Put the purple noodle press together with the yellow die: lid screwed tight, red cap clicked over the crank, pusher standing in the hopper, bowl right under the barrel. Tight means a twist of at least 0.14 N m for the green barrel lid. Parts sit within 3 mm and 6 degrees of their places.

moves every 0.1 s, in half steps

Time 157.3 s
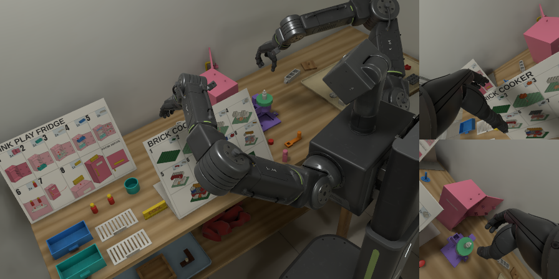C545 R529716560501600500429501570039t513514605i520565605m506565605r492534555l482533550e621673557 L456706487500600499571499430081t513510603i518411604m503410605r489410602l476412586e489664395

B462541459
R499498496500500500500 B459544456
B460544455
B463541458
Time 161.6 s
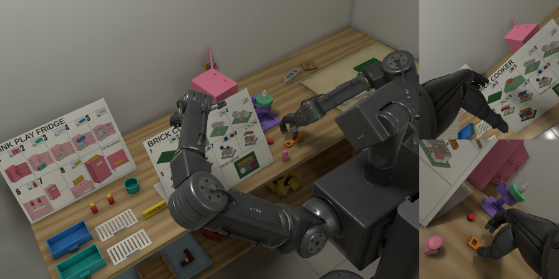C545 R546777534501600500444500583039t513513605i520565605m506565605r492534555l482533550e628701521 L463706473500600500555500416081t513510603i518411604m503410605r489410602l476412586e477664377

R499542496499502502500
R499556497
R501554498
R501542498
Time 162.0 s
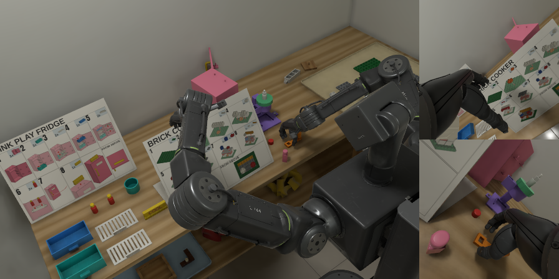C545 R546785533500600500445500583039t513513605i520565605m506565605r492534555l482533550e626706522 L463706473500600500555500416081t513510603i518411604m503410605r489410602l476412586e477664377

R503524499
hold
hold
R501500498t500503500i500497500m500498500
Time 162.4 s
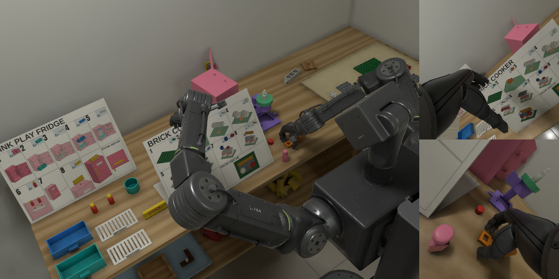C545 R546788533500600500445500583039t513513605i520565605m506565605r492534555l482533550e626708522 L463706473500600500555500416081t513510603i518411604m503410605r489410602l476412586e477664377

Rt500506500i500495500m500495500
Ri500495500
Rt500505500i500494500m500495500
Rt500504500i500494500m500495500
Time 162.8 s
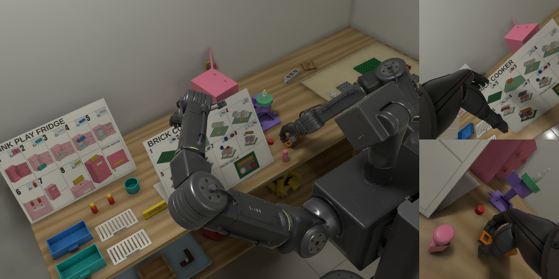C545 R546788533500600500445500583028t513519605i520559606m505560605r492534555l482533550e626709522 L463706473500600500555500416081t513510603i518411604m503410605r489410602l476412586e477664377

Rt500504500i500494500m500495500
Rt500504500i500494500m500495500
Rt500500499i500499500m500495500
Rt500503499i500498499m500499500
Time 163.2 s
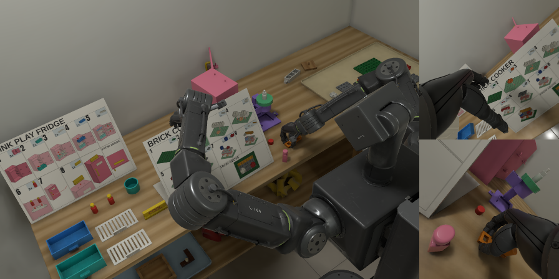C545 R546788533500600500445500583022t512520605i520554606m506555605r492534555l482533550e626709522 L463706473500600500555500416081t513510603i518411604m503410605r489410602l476412586e477664377

Rt501509498i499496499m500499499r500500498l500500498
R503498499t501510498i499496499
R503490499m500497499r500500497l501500498
R503480499i499495499l501500498
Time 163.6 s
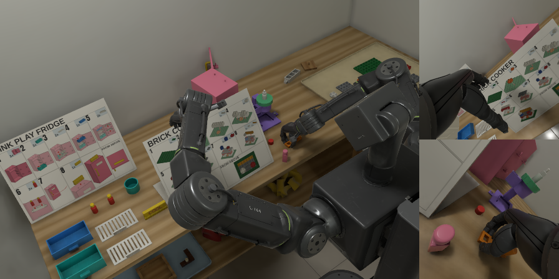C545 R546788533500600500445500583020t513522604i520555606m506556605r492534553l482533548e626708522 L463706473500600500555500416081t513510603i518411604m503410605r489410602l476412586e477664377

R500472500r500500498e501482498
R500470500r500500498l500500498e499478497
R501478498
Ri500495498r500500498l500500498
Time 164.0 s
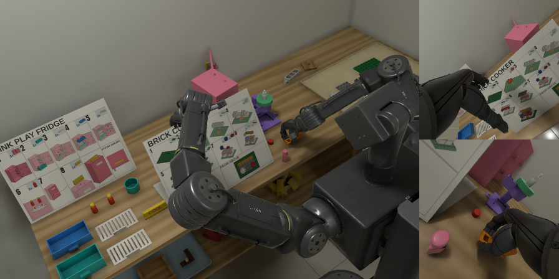C545 R546783533500600500445500583020t513522604i520555606m506555605r492533551l482533546e626705522 L463706473500600500555500416081t513510603i518411604m503410605r489410602l476412586e477664377

hold
hold
hold
R502484501
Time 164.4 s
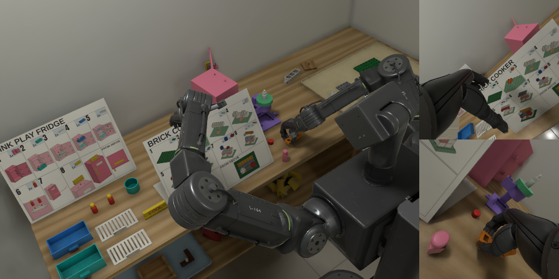C545 R546783533500600500445500583020t513522604i520554605m506555605r492533550l482533545e627705522 L463706473500600500555500416081t513510603i518411604m503410605r489410602l476412586e477664377

R501468504500498500500
R496438518
R489412530502496501500
R482392545502494501500e507446487
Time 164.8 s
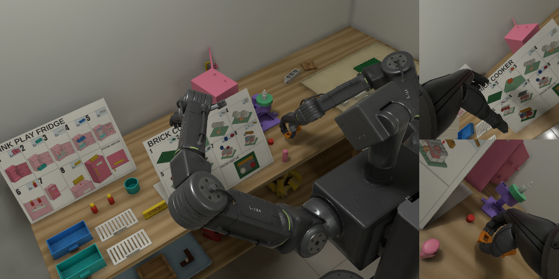C545 R545775536500600500444500583020t513522604i520554605m506555605r492533550l482533545e628701521 L463706473500600500555500416081t513510603i518411604m503410605r489410602l476412586e477664377

R478384556502494501500e498444487
R474382563502494501500e492448487
R469384570e481456489
R463390574504498501500
